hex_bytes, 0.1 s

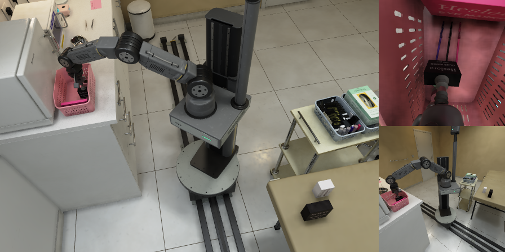R -597 1032 1042, 0 100 0, -87 0 -48, 0. Base. Camera 1999, -4 80 60, 100 5 0

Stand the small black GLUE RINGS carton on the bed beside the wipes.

800800800800800800FFF800800800
